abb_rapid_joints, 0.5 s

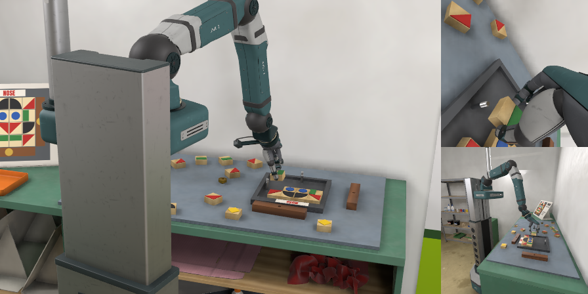R joints 6 69 98 -26 -26, 626 -56 81, 7 -27 -96, 97 25 0, 22, tips 16 21 124, 15 71 125, 7 45 63. Torso joints 869. Base. Camera -1081 -833 821, 82 47 -33, 51 -86 2
MoveAbsJ [5.6,68.5,98.0,-26.3,-25.7], vmax, fine, tool0;
g_MoveTo 21.9;
Set_thumb [15.7,21.4,124.2];
Set_index [15.2,71.4,125.3];
Set_middle [6.6,45.2,62.8];
Set_torso [868.7];
Set_base [0.0,0.0,0.0];

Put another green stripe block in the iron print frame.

MoveAbsJ [5.8,74.8,93.5,-28.6,-25.8], vmax, fine, tool0;
g_MoveTo 6.7;
Set_thumb [16.8,32.5,122.2];
Set_index [16.3,60.8,123.3];
Set_middle [6.6,45.2,62.7];
Set_base [0.1,0.0,0.0];
